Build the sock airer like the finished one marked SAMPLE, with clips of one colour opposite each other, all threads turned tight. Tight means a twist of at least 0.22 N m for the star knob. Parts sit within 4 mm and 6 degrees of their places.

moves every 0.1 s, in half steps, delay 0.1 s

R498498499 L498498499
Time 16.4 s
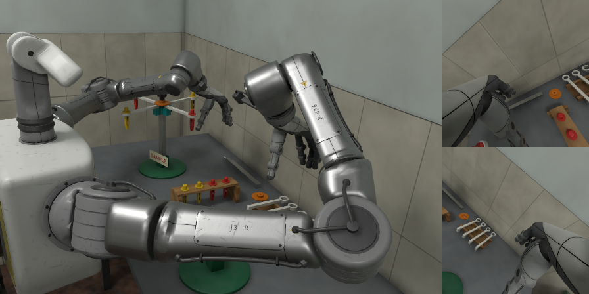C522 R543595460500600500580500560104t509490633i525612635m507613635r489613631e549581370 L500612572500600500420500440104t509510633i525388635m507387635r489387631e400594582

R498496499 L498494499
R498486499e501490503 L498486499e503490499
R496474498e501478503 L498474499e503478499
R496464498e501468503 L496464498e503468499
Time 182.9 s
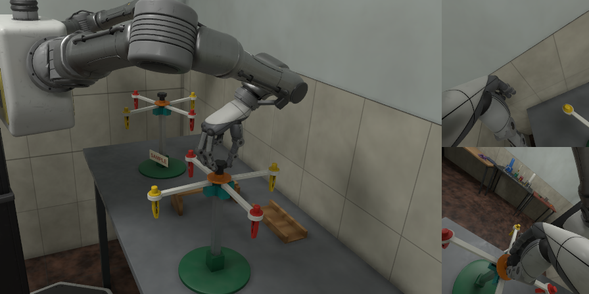C522 R505597464500600499402500483025t515529634i525568635m506571636r489544564e475520415 L458567663500600500420500439104t509510633i525388635m507387635r489387631e358550673

R496498498501612498500t502524492r500501497
R496498498503614499500t502524492e440498459
R498498499503614499500t502524492r500501498
R497498501503612499500t501524493
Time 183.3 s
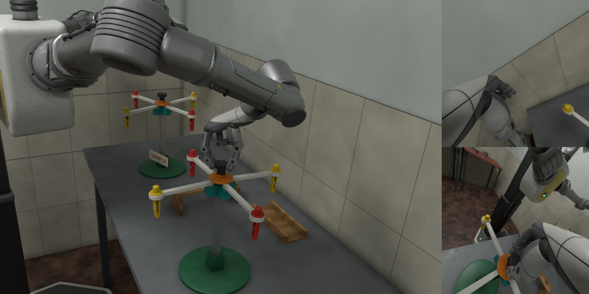C522 R505597464500600499416500554025t515529634i525568635m507571636r489545561e466519408 L458567663500600500420500439104t509510633i525388635m507387635r489387631e358550673

R496498498501612498500t501524493r499502499e408498455
R496498498501614498500t501524493
R496498500502614496500t501524493r500501500
R496498498501614498500t501524493
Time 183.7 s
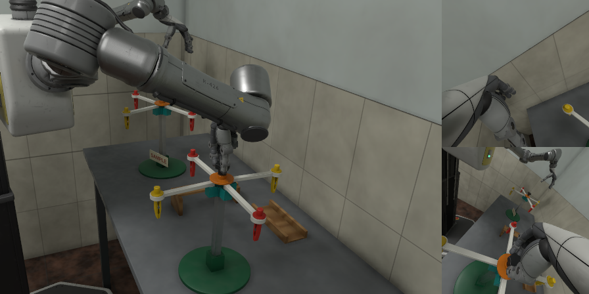C522 R505597464499600499484501599025t515529634i525568635m507571636r489547560e447518399 L458567663500600500420500439104t509510633i525388635m507387635r489387631e358550673

R496498498501608498500t500512497i499494498m500492497e421464494
R498498499502598496500t500501500i500501500m500500501
R497498501502572496500t500499500m500501500
R497498501501534498500i500501500
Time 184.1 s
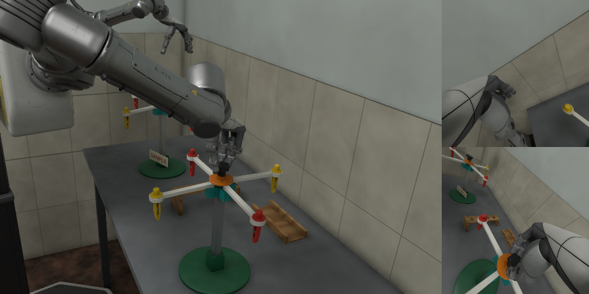C522 R505597464499600500556501583028t515527634i525569635m507573636r489547560e431510398 L458567664500600500420500439104t509510633i525388635m507387635r489387631e359550673

R498498499501488498500i500501500m500500499
R498498499501440498500t500500499m500501500
R496500498500408500500t499496500i500505500m500505500e548566483
R498500499500394500500t499493500i500509500m500507500r500498505
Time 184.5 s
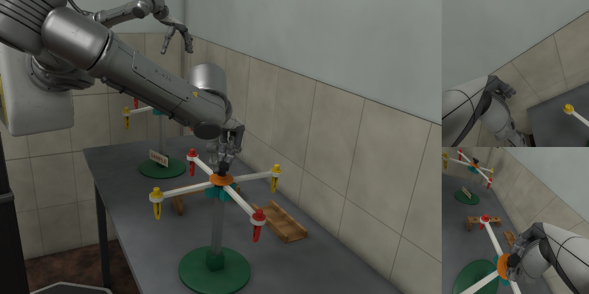C522 R504597464500600500529500596032t514525634i525572635m507575636r489547560e433515396 L458567663500600500420500439104t509510633i525388635m507387635r489387631e359550673

R499498502500390500500t499495500
R498498504500388500500t500499500r500499506
R496498503498388499500m500500499r500499506e601514534
R496498500497388501500r500499505
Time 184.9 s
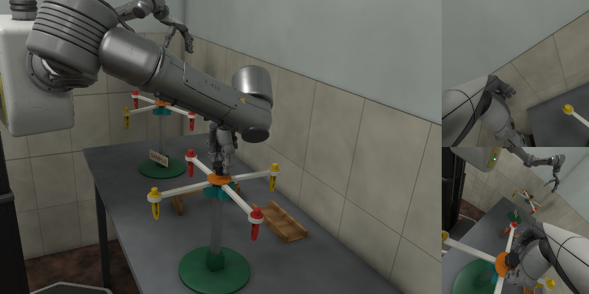C522 R505597464501600501458500591043t514521634i525579635m507580636r489545566e448518399 L459567664500600500420500439104t509510633i525388635m507387635r489387631e359550673

R496496498497388501500
R497498501497390501500r500499502
R497498501497388501500
R496500500497388501500
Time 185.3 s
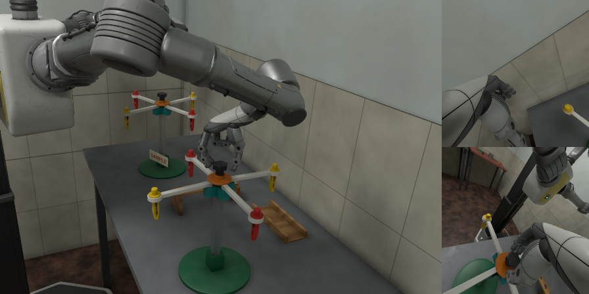C522 R505597464501600501405500530042t514521634i525579635m507580635r489543571e466520408 L458567663500600500420500439104t509510633i525388635m507387635r489387631e358550673

R496498500497388501500
R496498503497390501500
R496498503498390499500
R496498500498388499500
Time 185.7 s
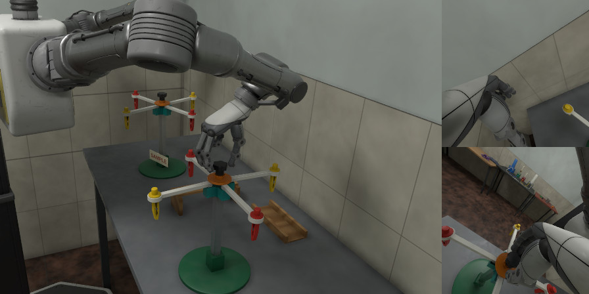C522 R505597464500600501413500450042t514521634i525579635m507580635r489543571e477520416 L458567664500600500420500439104t509510633i525388635m507387635r489387631e358550673

R496498498498390499500
R497498501498390499500
R497498501498388499500
R496498498499388497500
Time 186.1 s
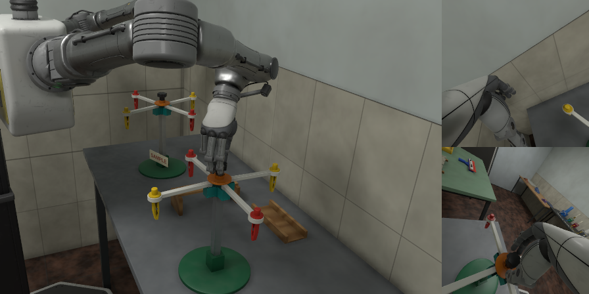C522 R505597464499600501479501402042t514521634i525579635m507580635r489543571e478519417 L458567664500600500420500439104t509510633i525388635m507387635r489387631e358550673

R496498498499396497500t501503500i500497500m500497500
R496498500498404499500t501505500i500496500m500496500e447502458
R496498500498428499500i500496500m500496500
R497498501501466498500t501504500i500496500m500496500
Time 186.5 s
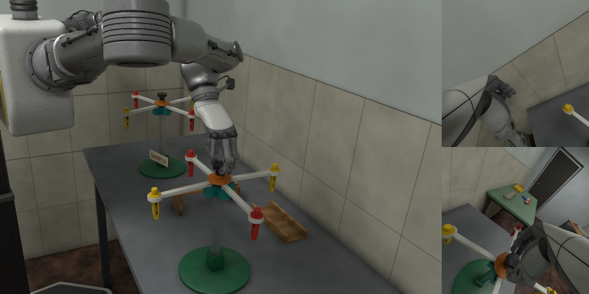C522 R504597464500600500551500414035t514525634i525576635m507576635r489543571e468518410 L458567663500600500420500439104t509510633i525388635m507387635r489387631e358550673

Rt501503500i500496500m500496500
Rt500501500i500496500m500496500
Rt500499500i500501500m500496500
Rm500499500
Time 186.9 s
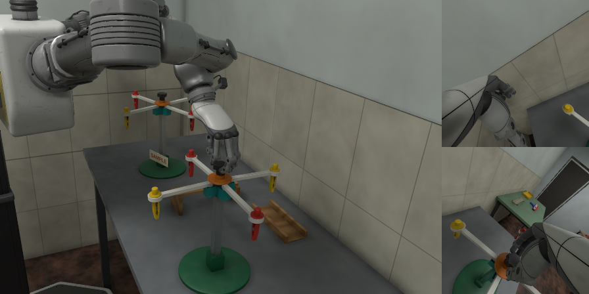C522 R505597464500600500558500418031t514526634i526573636m507572635r489543571e464519407 L458567664500600500420500439104t509510633i525388635m507387635r489387631e359550673

Rt501511498i500495499m500497499r500500499
R496498500500522500500t502517496i499491498m500495498r500500497
R498498499500562500500t501512498i499494499
R500498500500592500500t501513497i499493499m500494498r500500497
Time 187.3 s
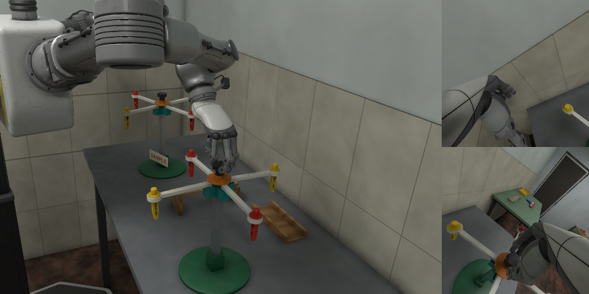C522 R504597464500600500547500412028t515528634i526573635m507572635r489543569e466519408 L458567663500600500420500439104t509510633i525388635m507387635r489387631e358550673

R497498501500606500500t501516496i499492498m499493497r500500497
R496498500499610502500t501519495i499491498m499492497r500500497
R496498500499612502500t502521494i498490497m499490496r500500497
R496498500500610500500t502523493i498489497m500489496r500501497
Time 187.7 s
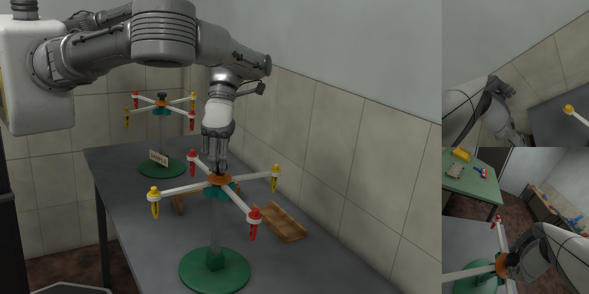C522 R504597464500600500470500404027t515528634i526572635m506571635r489543566e477519417 L459567664500600500420500439104t509510633i525388635m507387635r489387631e359550673

R496498500500610500500t502524492i498488496r500501497
R496498500500610500500t502524493r500501497
R497498501500610500500t502524493r500501498
R498498499503610499500t502524493
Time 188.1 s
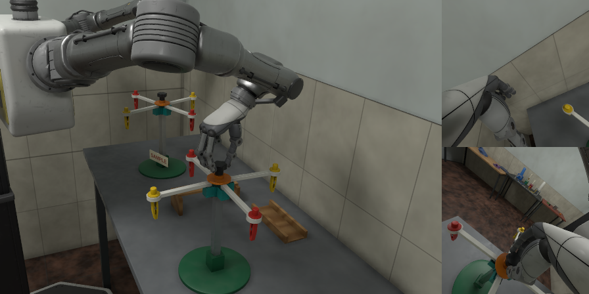C522 R504597464500600499409500458027t515529634i526572635m507571635r489545562e478520417 L458567663500600500420500439104t509510633i525388635m507387635r489387631e358550673

R498498499503610499500t502524493r500502499
R498498499501610498500t502524493
R498498499501610498500t502524493e440500459
R498498499503610499500t502524493
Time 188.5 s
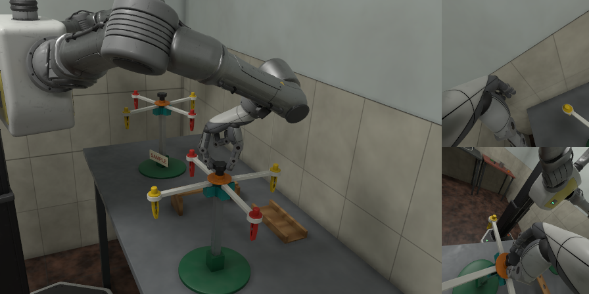C522 R504597464500600499408501538027t515529634i526572635m507571635r489547560e469519410 L458567663500600500420500439104t509510633i525388635m507387635r489387631e358550673

R497498501503610499500t502524493
R498498499501610498500t501524493e411494458
R498498499501610498500t501524493
R498498499502610496500t501524493e403492468
